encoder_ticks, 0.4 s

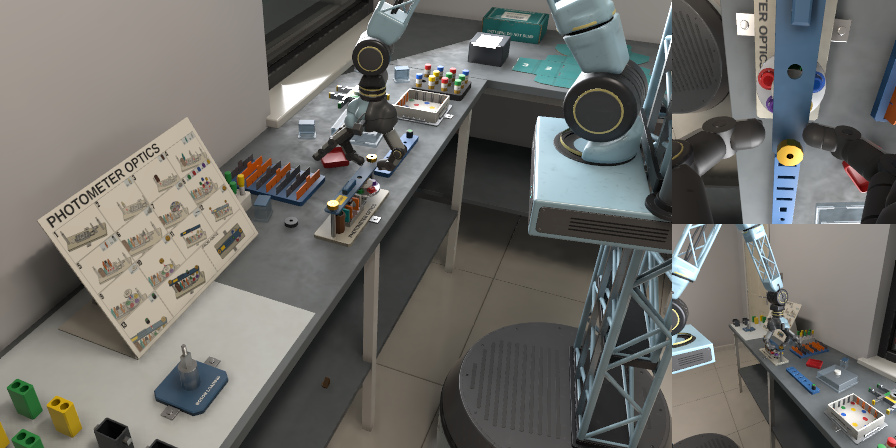R joints 15 25 10 131 -10 25 13, 535 -50 91, 0 0 -100, 98 -18 0, 32, tips 0 -29 158, 30 125 157, 0 27 160, -30 124 157. Torso joints 492. Base. Camera 255 1297 888, 22 -79 -58, -97 -25 -1
2223,2329,2167,3539,1937,2330,2199,32,0,-29,158,30,125,157,0,27,160,-30,124,157,492,0,0,2048

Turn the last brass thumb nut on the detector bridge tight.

2277,2319,2168,3558,1939,2320,2146,33,0,-29,158,30,124,157,0,26,160,-30,124,157,492,0,0,2048
